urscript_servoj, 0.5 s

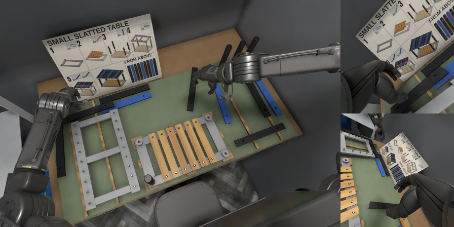R joints 109 51 -124 119 63 -39 49, 498 -140 239, -1 0 -100, 84 55 -1, 48, tips 12 9 105, 20 69 105, 6 70 105, -8 34 55, -18 33 50. L joints 59 46 -68 70 53 -48 29, 655 318 137, 0 0 -100, -100 0 0, 38, tips 13 -14 104, 20 -65 105, 6 -64 105, -9 -34 55, -19 -34 49. Torso joints 853. Base. Camera 211 103 847, 35 -15 -92, -35 -94 2
servoj([1.9041, 0.8888, -2.1648, 2.0715, 1.0927, -0.6748, 0.8565]) # right
rq_move(103) # right
set_thumb([0.012, 0.009, 0.105]) # right
set_index([0.020, 0.069, 0.105]) # right
set_middle([0.006, 0.070, 0.105]) # right
set_ring([-0.008, 0.034, 0.055]) # right
set_little([-0.018, 0.033, 0.050]) # right
servoj([1.0364, 0.7970, -1.1809, 1.2228, 0.9304, -0.8460, 0.5009]) # left
rq_move(134) # left
set_thumb([0.013, -0.014, 0.104]) # left
set_index([0.020, -0.065, 0.105]) # left
set_middle([0.006, -0.064, 0.105]) # left
set_ring([-0.009, -0.034, 0.055]) # left
set_little([-0.019, -0.034, 0.049]) # left
set_torso([0.853])
set_base([0.000, 0.000, 0.0000])

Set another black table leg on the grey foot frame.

servoj([1.7651, 0.9614, -2.0316, 1.5262, 1.8189, -0.6381, -0.1992]) # right
rq_move(102) # right
set_thumb([0.012, 0.008, 0.104]) # right
set_index([0.020, 0.070, 0.105]) # right
rq_move(135) # left
set_thumb([0.013, -0.014, 0.105]) # left
set_ring([-0.008, -0.034, 0.055]) # left
set_little([-0.018, -0.034, 0.049]) # left
set_base([0.000, 0.000, -0.0002])
